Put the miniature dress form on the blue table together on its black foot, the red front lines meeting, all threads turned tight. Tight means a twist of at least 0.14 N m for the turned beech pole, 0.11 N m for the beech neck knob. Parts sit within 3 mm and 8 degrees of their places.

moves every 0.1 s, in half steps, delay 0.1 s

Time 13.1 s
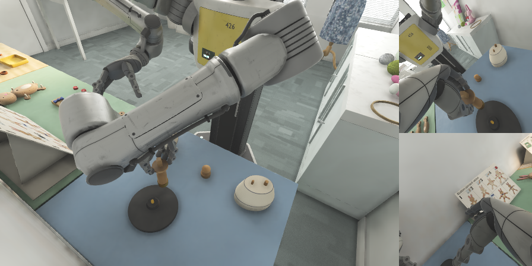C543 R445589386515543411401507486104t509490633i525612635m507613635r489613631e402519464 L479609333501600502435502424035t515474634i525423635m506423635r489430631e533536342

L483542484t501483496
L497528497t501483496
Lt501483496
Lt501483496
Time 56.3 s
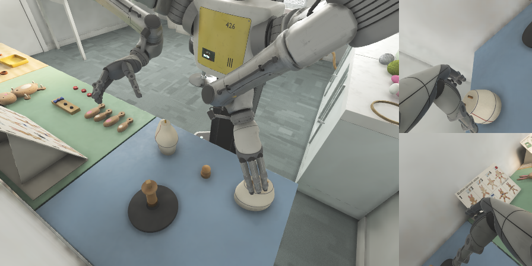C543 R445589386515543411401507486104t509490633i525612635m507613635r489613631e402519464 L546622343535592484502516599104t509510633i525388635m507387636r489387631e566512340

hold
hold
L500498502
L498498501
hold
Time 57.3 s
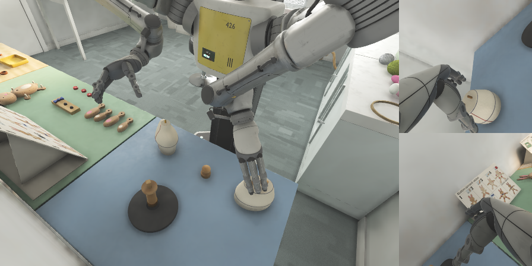C543 R445589386515543411401507486104t509490633i525612635m507613635r489613631e402519464 L546625343535592484502516599104t509510633i525388635m507387636r489387631e564516338

L525568490e520578470
L525562490
L520546493
L511524498
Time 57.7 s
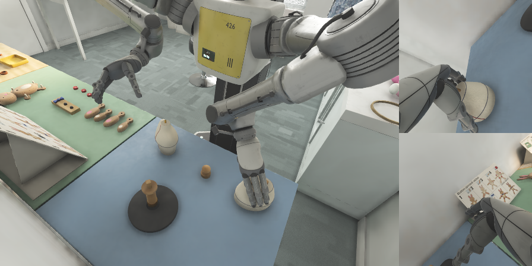C543 R445589386515543411401506486104t509490633i525612635m507613635r489613631e402519464 L551638340535592484502516599104t509510633i525388635m507387636r489387631e567529333

L504506501
hold
hold
L501500502t500497501i500503501m500502500r500502500
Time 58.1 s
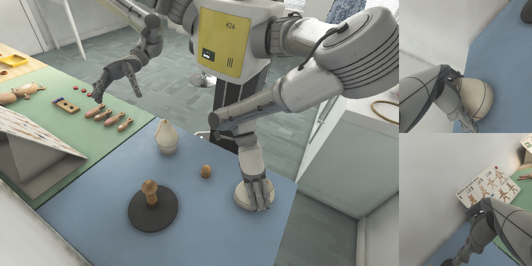C543 R445589386515543411401507486104t509490633i525612635m507613635r489613631e402519464 L552640340534593484502517599104t509510633i525388635m507387636r489387631e567530333

L503502503498500500500t501493501i500507501m500505500r500505500
Lt502490501i500510501m500508500r500508500
L501498502t502490500i500510500m500510500r500510500
Lt501492499i500509499m500511500r500511500
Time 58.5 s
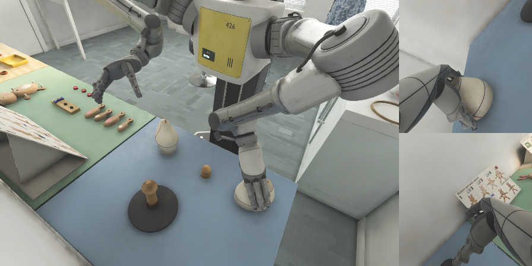C543 R445589386515543411401507486104t509490633i525612635m507613635r489613631e402519464 L552641340534592483502517598084t511498634i525399636m506397635r489397631e566531333

Lt501492500i500497500m500511500r500511500
Lt500498500i500499500m500499500r500504500
Lt500488501i499504501m500499500
Lt501480501i499512501m500503500r500501500
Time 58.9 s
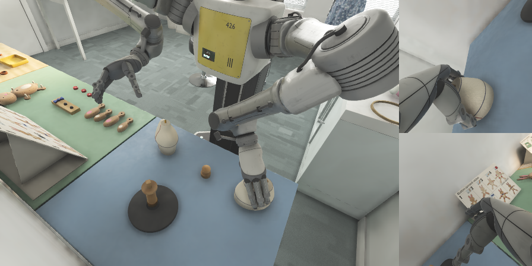C543 R445589386515543411401507486104t509490633i525612635m507613635r489613631e402519464 L552641340534592483502517598083t511498634i525399636m506399636r489403631e566530333

Lt501478500i499512501m500506500r500503500
Lt501479499i500512500m500507499r500504500
Lt500479499
L500496502t500479499r500504500
L500480502500498500500t500479499m500506500
L498462501500494500500t500478499r500504500
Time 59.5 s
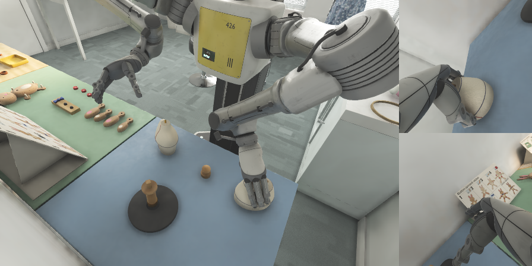C543 R445589386515543411401507486104t509490633i525612635m507613635r489613631e402519464 L552640340534592483502517599080t511496634i525401636m507400635r489403631e567529333

L486452499500480500500t500478499
L474450496498464500500t500479499
L465452493500454500500t500479499
L459458492500450500500t500479499
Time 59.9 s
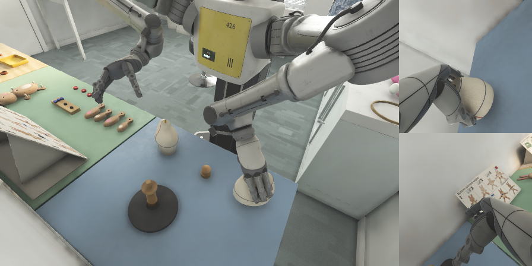C543 R445588386515543411401506486104t509490633i525612635m507613635r489613631e402519464 L549630339537592490483518597080t511496634i525401636m507400635r489403631e568523335

L457462492500448500500t500478500
L459466492500448500500t500478500
L463470493500448500500t500478499
L465472493500448500500t500478499
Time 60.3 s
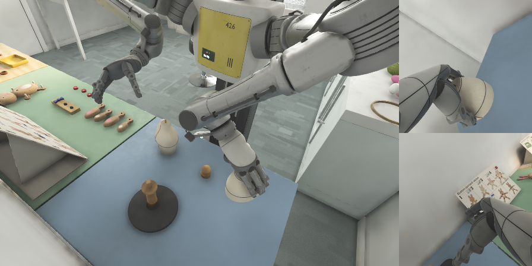C543 R445589386515543411401507486104t509490633i525612635m507613635r489613631e402519464 L539623338538592505447517583080t511496634i525401636m507400635r489403631e564522336

L466474494500448500500t500478499i499511501e477508501
L467476492502448500500t500479499e479506501
L469476492500448500500t500479499e484514498
L468478494500448500500t500479499e486518497
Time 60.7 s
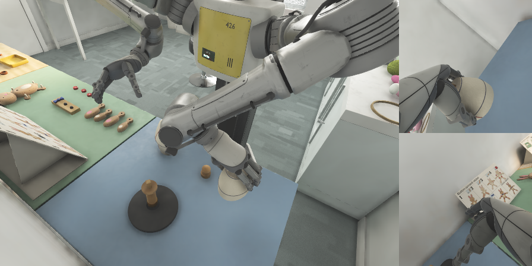C543 R445589386515543411401507486104t509490633i525612635m507613635r489613631e402519464 L532618337533592520419517556080t511496634i525401636m507400635r489403631e561524336

L470480495500448502500t500479499
L471480493500448502500t500479499
L473480493500450500500t500479499
L472480495500450500500t500479499
